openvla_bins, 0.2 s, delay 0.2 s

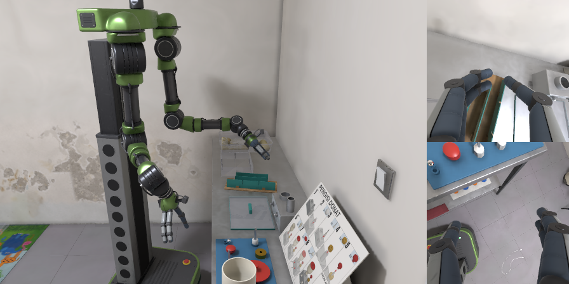R -136 338 1241, 26 97 0, -37 10 -92, 126, tips 0 -75 146, 12 74 147, -12 74 147. L 281 76 1744, 68 72 13, 3 15 -99, 19, tips 0 19 146, 12 -18 147, -12 -18 147. Base. Camera 1672, -1 -93 -36

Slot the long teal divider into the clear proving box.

128 128 128 128 128 128 255 128 128 128 128 128 128 128 128 128 118 143 126 143 130 152 40 128 128 128 128 128 128 128 128 128 128 128 128
